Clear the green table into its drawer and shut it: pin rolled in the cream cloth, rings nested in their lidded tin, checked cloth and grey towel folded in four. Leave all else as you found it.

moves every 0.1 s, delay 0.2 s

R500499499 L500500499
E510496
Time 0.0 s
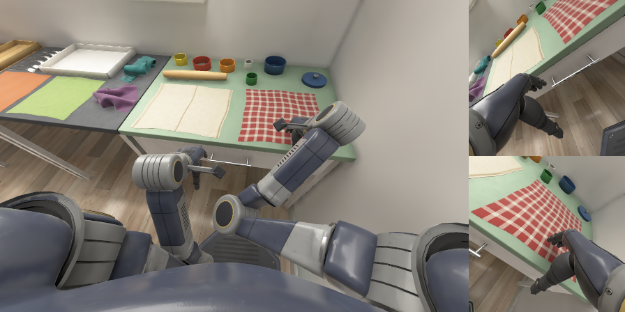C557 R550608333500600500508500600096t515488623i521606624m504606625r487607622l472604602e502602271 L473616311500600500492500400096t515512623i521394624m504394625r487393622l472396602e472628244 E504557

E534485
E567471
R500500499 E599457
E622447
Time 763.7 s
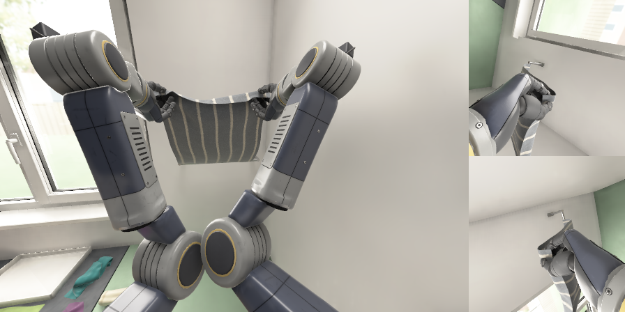C517 R520489371450466579535576555000t516543622i522557625m504558625r488552622l473555609e502554300 L453489361526465590549424457000t516455622i521443625m505444624r487448622l473445609e474561299 E491517

hold
hold
hold
hold
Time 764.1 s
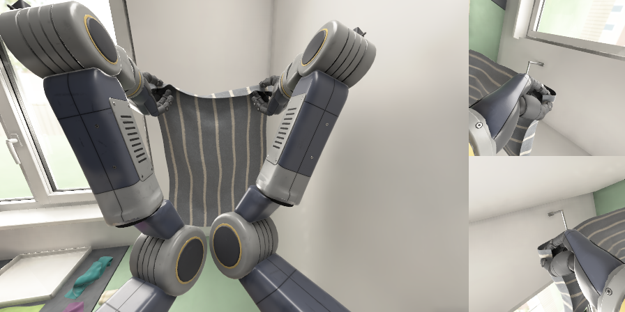C517 R521486368449466579535576555000t516543622i522557625m504558625r488552622l473555609e505553302 L453486358526466590549424457000t516455622i521443625m505444624r487448622l473445609e474557299 E491517

hold
hold
hold
hold
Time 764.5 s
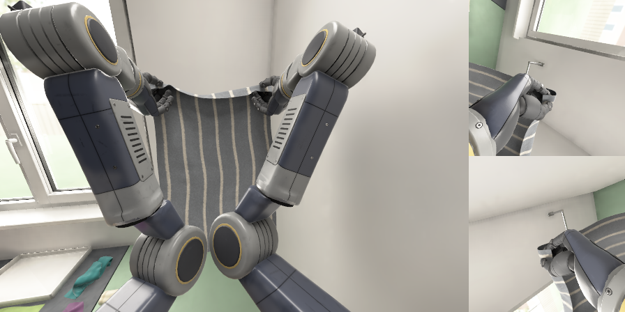C517 R521486368449466579535576555000t516543622i522557625m504558625r488552622l473555609e505553302 L453486358526466590549424457000t516455622i521443625m505444624r487448622l473445609e475557299 E491517

L500500498
hold
hold
hold
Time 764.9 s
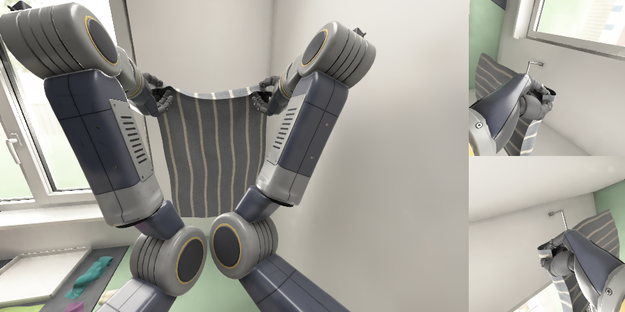C517 R521486368449466579535576555000t516543622i522557625m504558625r488552622l473555609e505553302 L453486358526466590549424457000t516455622i521443625m505444624r487448622l473445609e475557299 E491517

hold
hold
Re512506511
Re523511520
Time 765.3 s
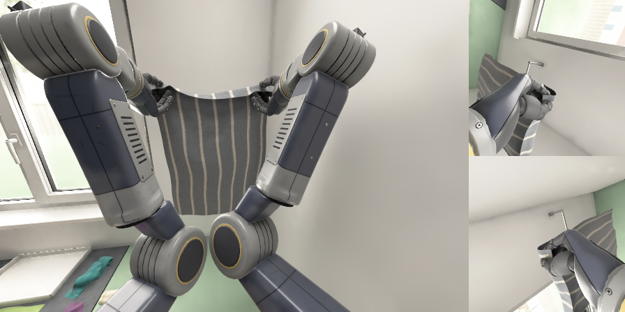C517 R521486368449466579535576555000t516543622i522557625m504558625r488552622l473555609e505553302 L453486358526466590549424457000t516455622i521443625m505444624r487448622l473445609e475557299 E491517

Re527511521
Re528509519
Re528509517
Re520505511
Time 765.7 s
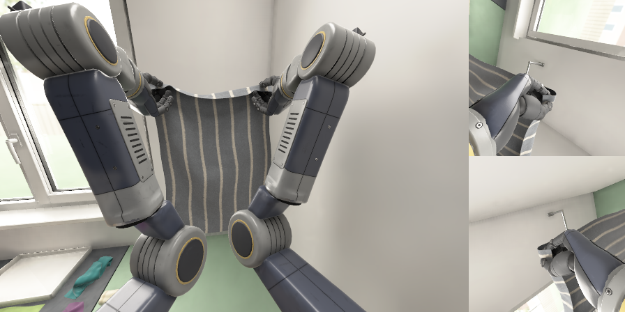C517 R521486368450466579535576555000t516543622i522557625m504558625r488552622l473555609e512556308 L453486358526466590549424457000t516455622i521443625m505444624r487448622l473445609e475557299 E491517

hold
hold
hold
hold
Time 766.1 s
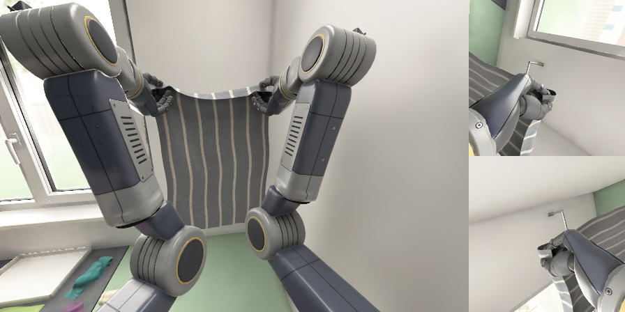C517 R521486368450466579535576555000t516543622i522557625m504558625r488552622l473555609e520558313 L453486358526466590549424457000t516455622i521443625m505444624r487448622l473445609e474557299 E491517

hold
hold
hold
hold
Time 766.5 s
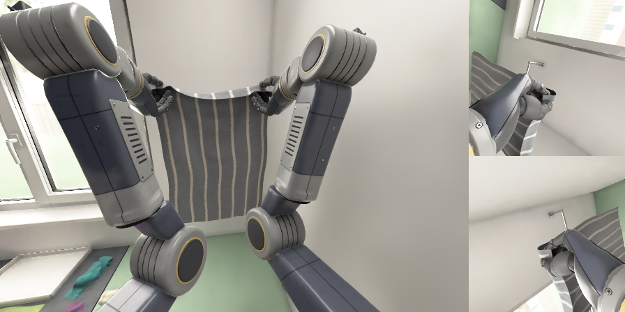C517 R521486368449466579535576555000t516543622i522557625m504558625r488552622l473555609e520558313 L453486358526466590549424457000t516455622i521443625m505444624r487448622l473445609e475557299 E491517

hold
hold
hold
hold
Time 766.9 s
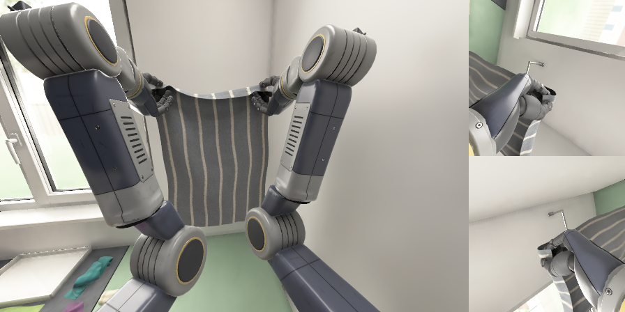C517 R521486368449466579535576555000t516543622i522557625m504558625r488552622l473555609e520558313 L453486358526466590549424457000t516455622i521443625m505444624r487448622l473445609e475557299 E491517

hold
hold
hold
hold
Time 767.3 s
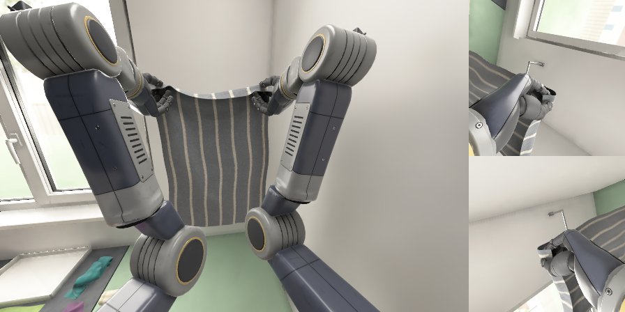C517 R521486368449466579535576555000t516543622i522557625m504558625r488552622l473555609e520558313 L453486358526466590549424457000t516455622i521443625m505444624r487448622l473445609e475557299 E491517

hold
hold
hold
hold
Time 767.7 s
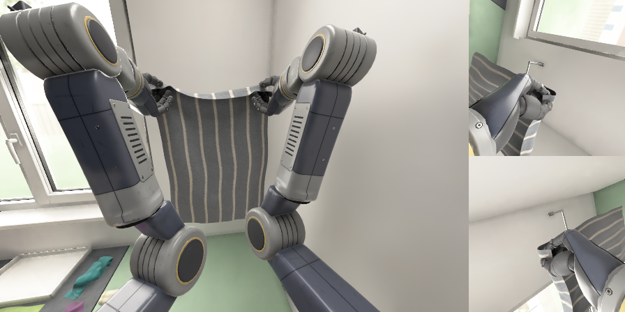C517 R521486368449466579535576555000t516543622i522557625m504558625r488552622l473555609e520558313 L453486358526466590549424457000t516455622i521443625m505444624r487448622l473445609e475557299 E491517

hold
hold
hold
hold
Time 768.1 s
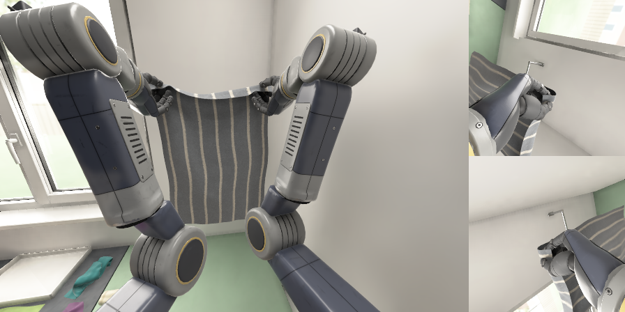C517 R521486368449466579535576555000t516543622i522557625m504558625r488552622l473555609e520558313 L453486358526466590549424457000t516455622i521443625m505444624r487448622l473445609e475557299 E491517

hold
hold
hold
hold
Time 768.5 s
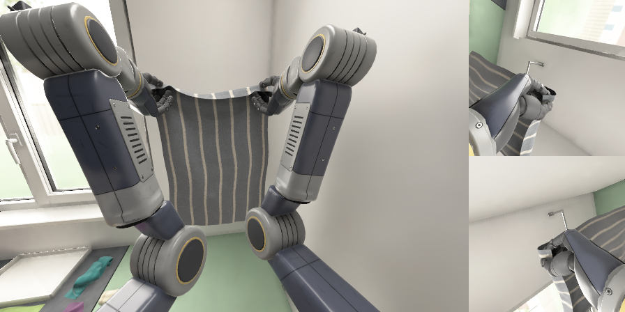C517 R521486368449466579535576555000t516543622i522557625m504558625r488552622l473555609e520558313 L453486358526466590549424457000t516455622i521443625m505444624r487448622l473445609e475557299 E491517

hold
hold
hold
hold
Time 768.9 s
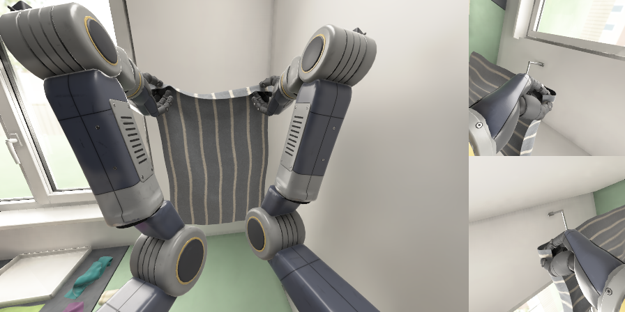C517 R521486368449466579535576555000t516543622i522557625m504558625r488552622l473555609e520558313 L453486358526466590549424457000t516455622i521443625m505444624r487448622l473445609e475557299 E491517

hold
R500512496 L500512496
R500526495 L500526494
R500532495 L500532495
R499531495 L500531495
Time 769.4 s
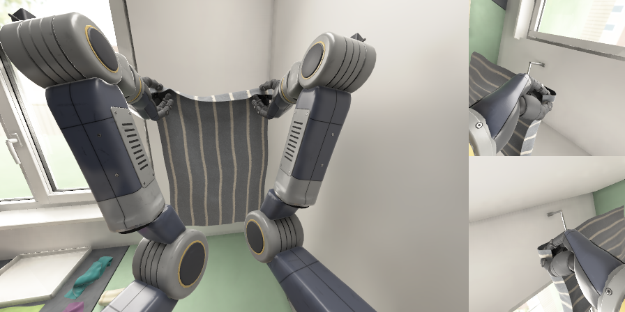C517 R521492367449466579535576555000t516543622i522557625m504558625r488552622l473555609e519563314 L453492357526466590549424457000t516455622i521443625m505444624r487448622l473445609e476563299 E491517

R499531494 L500530494
R500531494 L500530494
R500530494e502532498 L500531494
R500530494 L500531493
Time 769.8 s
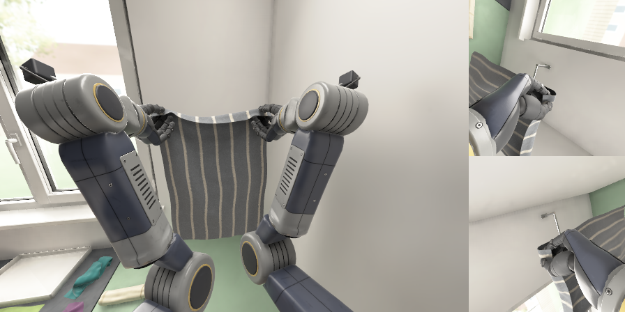C517 R521506365449465579535576555000t516543622i522557625m504558625r488552622l473555609e517577313 L453506355526465590549424457000t516455622i521443625m505444624r487448622l473445609e478576298 E491517

R500531494 L500530494
R500531494 L500530495
R500531495 L500531494
R499530495 L500531494
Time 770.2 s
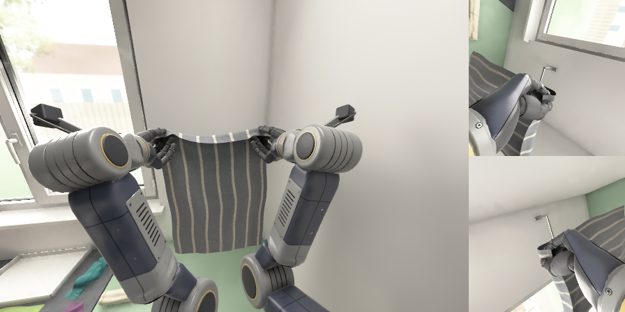C517 R521520363449465579535576555000t516543622i522557625m504558625r488552622l473555609e518591310 L453519353526465590549424457000t516455622i521443625m505444624r487448622l473445609e479589296 E491517

R499530494 L500531494
R500531493 L499530494e495532487
R500530493 L500530493
R500530493e508533483 L500530493
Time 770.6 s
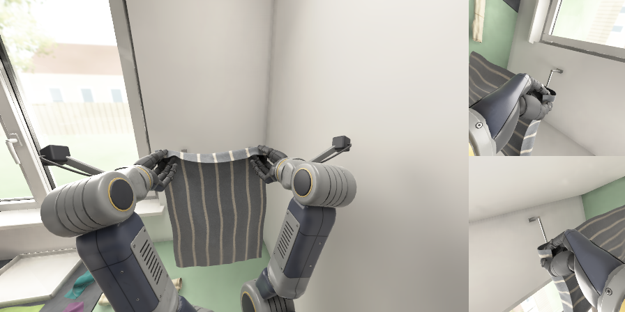C517 R521534361449465579535576555000t516543622i522557625m504558625r488552622l473555609e518605304 L453533352526465590549424457000t516455622i521443625m505444624r487448622l473445609e479604290 E491517

R500530493 L500531492
R500531493 L500531492
R500530492 L500530492
R500530491 L500530491
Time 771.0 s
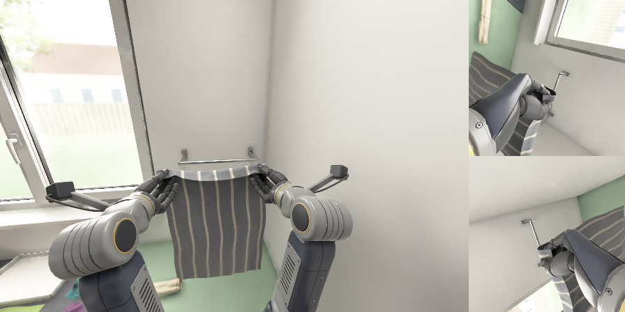C517 R521547359449466579535576555000t516543622i522557625m504558625r488552622l473555609e521619296 L453547349526465590549424457000t516455622i521443625m505444624r487448622l473445609e477617281 E491517

R500530491 L500530491
R500530491 L500530491
R500530491 L500530491
R500530491 L500530491
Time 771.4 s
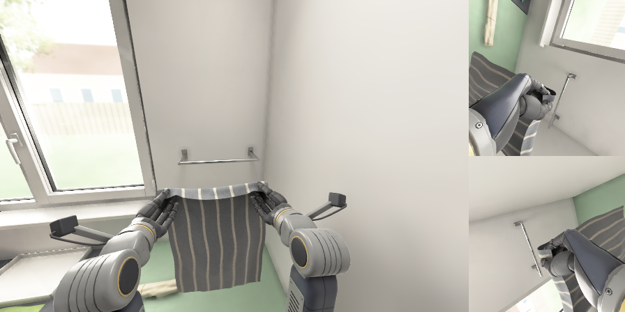C517 R521561356449466579535576555000t516543622i521557625m504558625r488552622l473555609e526632283 L453561346526465590549424457000t516455622i521443625m505444624r487448622l473445609e473630269 E491517

R500530491 L500530491
R500530491 L500529491
R501528491 L500527491
R501525493 L501525492
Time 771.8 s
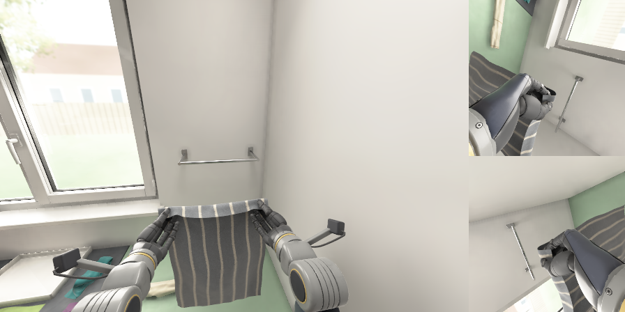C517 R521574353449466579535576555000t516543622i521557625m504558625r488552622l473555609e534642266 L453574343526465590549424457000t516455622i521443625m505444624r487448622l473445609e465641253 E491517

R500521494 L501521494
R500517495 L500517496
R500514497 L500514497
R500512497 L500512497
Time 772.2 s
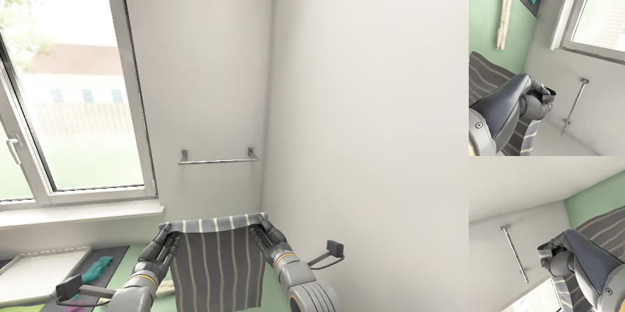C517 R521583351449466579535576555000t516543622i521557625m504558625r488552622l473555609e541645256 L453582341526465590549424457000t516455622i521443625m505444624r487448622l473445609e459645243 E491517

R501511497 L500511497
R501509497 L501510496
R500506497 L501505497
hold
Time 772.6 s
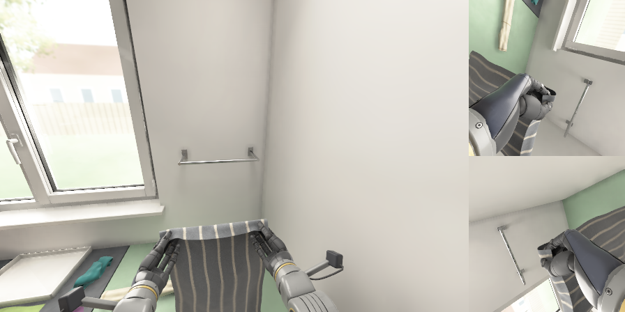C517 R521588350449466579535576555000t516543622i521557625m504558625r488552622l473555609e546646249 L453588340526465590549424457000t516455622i521443625m505444624r487448622l473445609e453646236 E491517

R500500499
L500500499
hold
hold
